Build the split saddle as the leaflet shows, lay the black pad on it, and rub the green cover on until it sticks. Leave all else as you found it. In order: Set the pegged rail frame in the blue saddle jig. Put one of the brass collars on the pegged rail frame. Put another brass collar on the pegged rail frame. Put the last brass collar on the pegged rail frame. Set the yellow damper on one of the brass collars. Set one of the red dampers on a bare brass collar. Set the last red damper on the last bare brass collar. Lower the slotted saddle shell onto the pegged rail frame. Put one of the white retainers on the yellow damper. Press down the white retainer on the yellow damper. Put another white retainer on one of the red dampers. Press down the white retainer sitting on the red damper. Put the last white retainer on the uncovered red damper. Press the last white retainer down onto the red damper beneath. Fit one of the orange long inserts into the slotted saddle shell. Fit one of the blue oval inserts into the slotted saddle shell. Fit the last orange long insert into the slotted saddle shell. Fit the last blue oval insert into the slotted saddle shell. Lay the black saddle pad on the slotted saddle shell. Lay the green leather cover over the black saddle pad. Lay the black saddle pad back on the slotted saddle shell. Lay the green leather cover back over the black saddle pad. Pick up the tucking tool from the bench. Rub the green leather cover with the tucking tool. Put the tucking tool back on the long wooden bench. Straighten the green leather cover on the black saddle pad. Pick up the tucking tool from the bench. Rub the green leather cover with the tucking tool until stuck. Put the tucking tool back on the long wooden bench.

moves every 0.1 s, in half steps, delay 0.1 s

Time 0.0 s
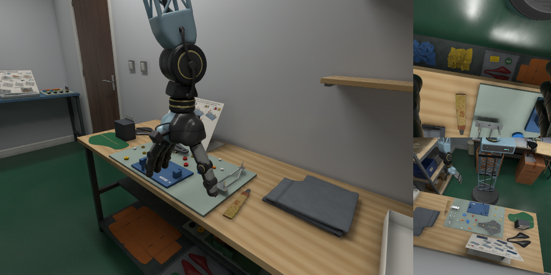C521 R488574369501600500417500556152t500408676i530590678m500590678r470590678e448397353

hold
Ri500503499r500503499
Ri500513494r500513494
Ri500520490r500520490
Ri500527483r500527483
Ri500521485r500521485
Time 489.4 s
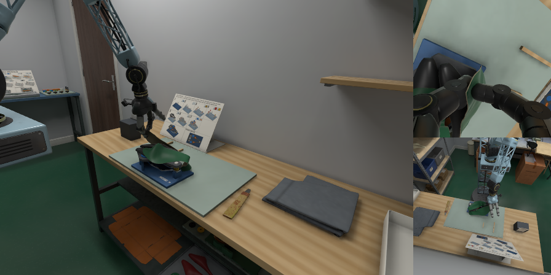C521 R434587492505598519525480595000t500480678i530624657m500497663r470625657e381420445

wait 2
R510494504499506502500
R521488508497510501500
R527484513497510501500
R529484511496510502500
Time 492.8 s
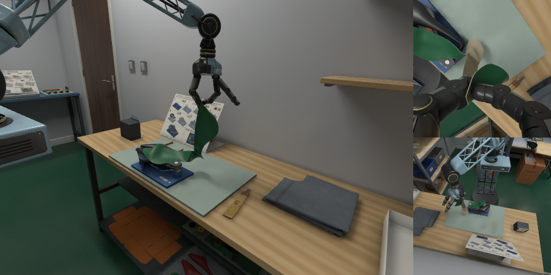C521 R501543463500600501600500508000t500480679i530624657m500497663r470625657e394431454

R494488491
hold
hold
hold
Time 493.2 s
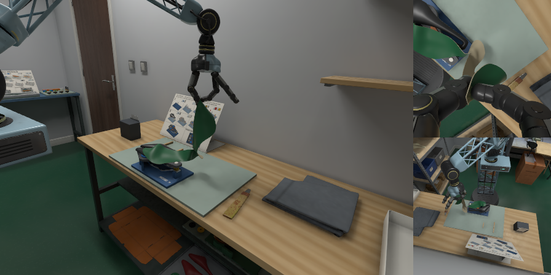C521 R500541462499600500600501507000t500480679i530624657m500497663r470625657e393430453

hold
hold
hold
hold
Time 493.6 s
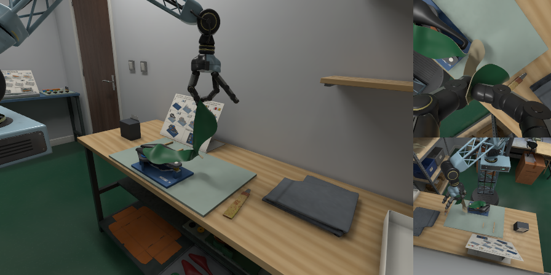C521 R500541462499600500600501507000t500480679i530624657m500497663r470625657e393430453

hold
hold
hold
hold
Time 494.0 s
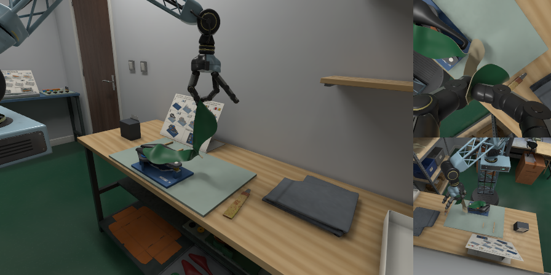C521 R500541462499600500600501507000t500480679i530624657m500497663r470625657e393430453

hold
hold
hold
hold
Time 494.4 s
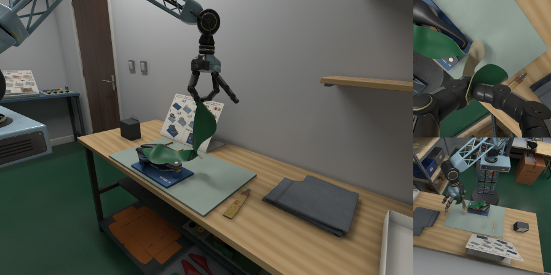C521 R500541462499600500600501507000t500480679i530624657m500497663r470625657e393430453

hold
hold
hold
hold
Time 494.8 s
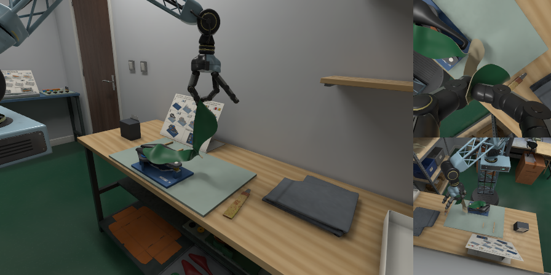C521 R500541462499600500600501507000t500480679i530624657m500497663r470625657e393430453

hold
hold
hold
hold
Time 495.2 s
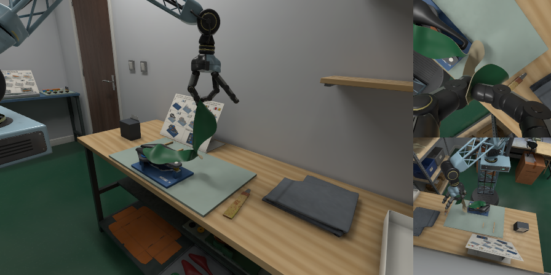C521 R500541462499600500600501507000t500480679i530624657m500497663r470625657e393430453

hold
hold
hold
hold
hold
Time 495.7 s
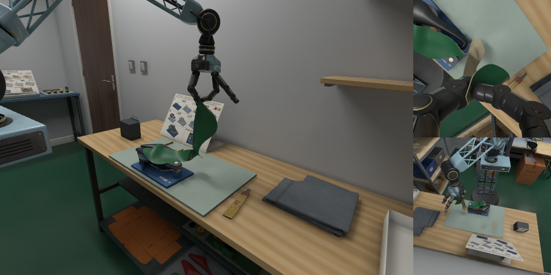C521 R500541462499600500600501507000t500480679i530624657m500497663r470625657e393430453

hold
hold
hold
hold
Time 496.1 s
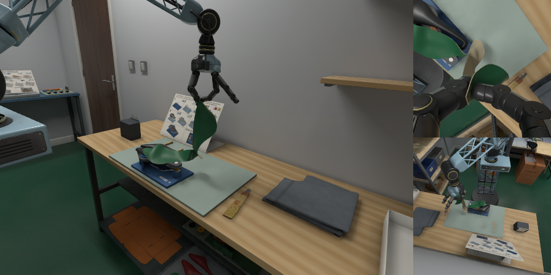C521 R500541462499600500600501507000t500480679i530624657m500497663r470625657e393430453

R499502497500488500500
R498506496500474500500
R496506495500470500500
R495504497500472500500e500492493
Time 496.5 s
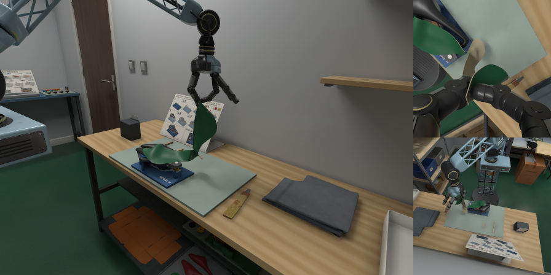C521 R500542461499600500598501522000t500480679i530624657m500497663r470625657e394429451

R496504500500474500500
R496506500500474500500
R497506498500470500500
R495506497500464500500
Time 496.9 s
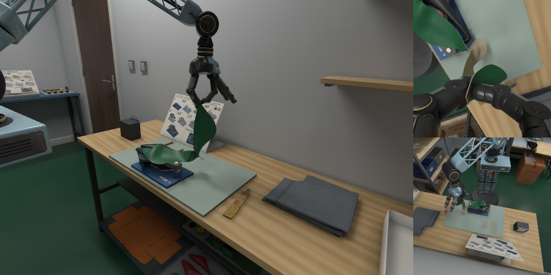C521 R499544461499600499591501542000t500480679i530624657m500497663r470625657e394427449

R492508497500462500500
R492508497500464500500e500490488
R493508500500464500500e502492489
R493508500500462500500e503492488
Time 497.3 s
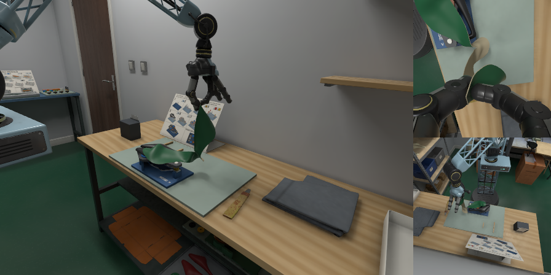C521 R497545461499600499576501566000t500480679i530624657m500497663r470625657e395425446

R494510498500462500500e504490486
R494510498502464501500e504490486
R493508500502468501500
R494506498500472500500
